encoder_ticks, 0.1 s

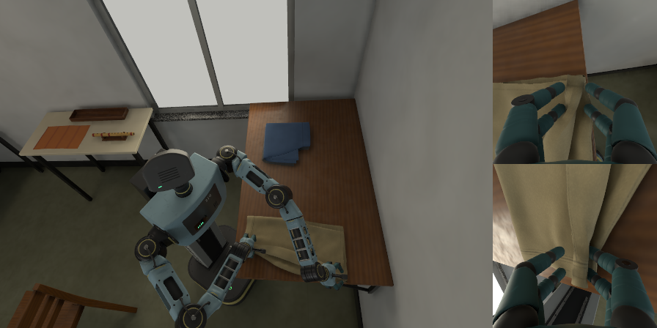R joints 81 25 -112 120 -103 46 -17, 262 53 30, -18 42 -89, 35 -82 -46, 28, tips 18 -22 131, 19 22 131, -19 21 131, -19 -22 131. L joints 86 -1 -124 43 -103 67 -14, 658 135 40, 38 40 -83, 40 -88 -24, 28, tips 19 22 131, 19 -22 131, -19 -22 131, -19 22 131. Torso joints 690. Base. Camera 650 -234 1326, -42 41 -81, 81 56 -13
2967,2331,777,3418,875,2575,1857,28,18,-22,131,19,22,131,-19,21,131,-19,-22,131,3029,2032,638,2534,877,2815,1888,28,19,22,131,19,-22,131,-19,-22,131,-19,22,131,690,0,0,2048

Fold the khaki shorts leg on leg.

2978,2328,774,3421,871,2595,1867,37,18,-27,131,19,26,131,-19,30,131,-19,-26,131,3033,2039,641,2550,871,2794,1905,37,19,27,131,19,-27,131,-19,-27,131,-19,26,131,690,0,0,2048
